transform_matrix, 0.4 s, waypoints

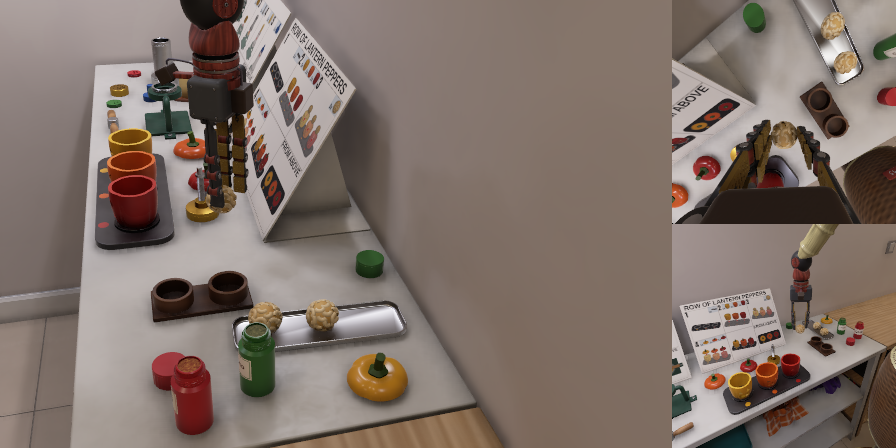R 540 194 140, 1 -1 -100, -50 -87 0, 42. Camera 478 -724 630, 22 83 -52, 97 -23 4
matrix: 0.867 -0.498 0.011 0.540 -0.498 -0.867 -0.005 0.194 0.012 -0.001 -1.000 0.140; gripper: 0.042

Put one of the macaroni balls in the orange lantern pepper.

matrix: 0.868 -0.497 0.005 0.457 -0.497 -0.868 0.001 0.321 0.004 -0.003 -1.000 0.154; gripper: 0.033
